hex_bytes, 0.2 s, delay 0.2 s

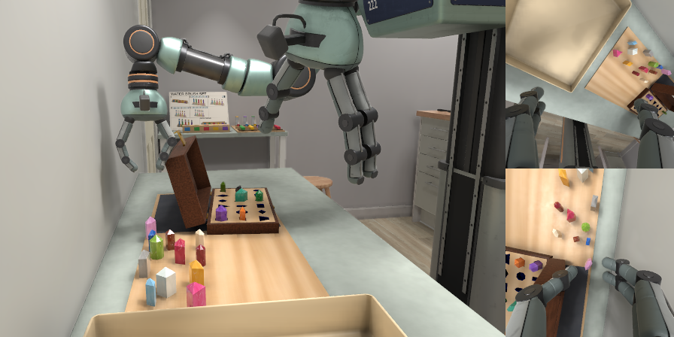R -217 167 818, 2 99 -14, -95 -2 -32, 36, tips 0 -27 146, 12 26 147, -12 26 147. L 65 70 458, -4 97 26, -64 -22 74, 126, tips 0 75 145, 12 -74 147, -12 -74 147. Base. Camera 348, 0 21 98, 100 0 0

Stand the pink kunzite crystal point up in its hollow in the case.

7668419817FC6D6940B6D800800800800800800800800800800800800800800800000800800800800800800800800800800800800
